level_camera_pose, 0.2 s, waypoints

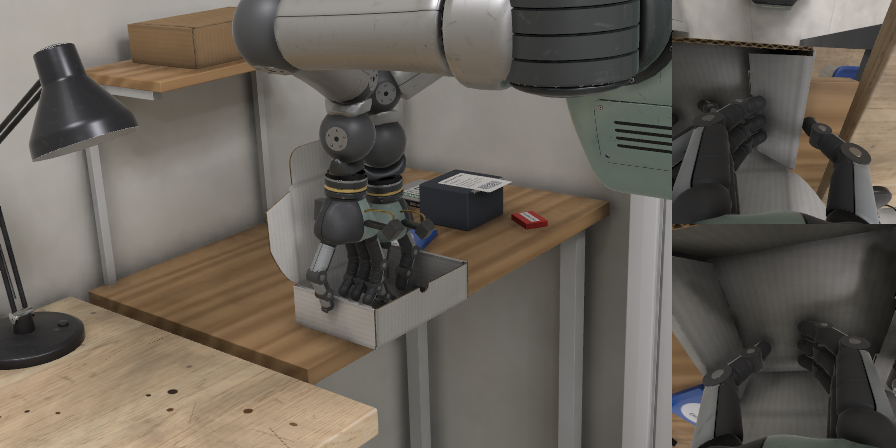R 49 594 1457, 3 100 6, -70 6 -71, 29, tips 0 -24 145, 23 24 147, 0 23 147, -23 23 147. L -24 558 1345, -9 100 -2, -68 -8 -73, 40, tips 0 30 145, 23 -29 147, 0 -28 146, -23 -28 146. Base. Camera 616, -2 32 95, 100 6 0
R512648614503600506430506429029t500500500i500500500m500500500r500500500 L494640586491600498432492427040t500500500i500500500m500500500r500500500 B500500500

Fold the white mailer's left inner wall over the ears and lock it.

R513651614503600508430507429030t500499500i500514504 L494640586491600497432492427040t500499500i500499501
